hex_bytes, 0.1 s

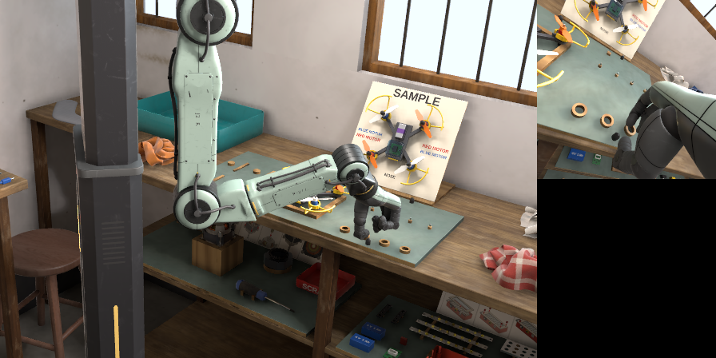R 296 799 1542, 3 100 3, 76 -4 65, 10, tips 22 35 128, 24 77 130, 8 52 89, -13 48 79. Base. Camera 838, 2 40 92, 100 -6 0

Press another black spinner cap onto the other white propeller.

8107F9866800800800E92800800800800800800800800800800800800800800800
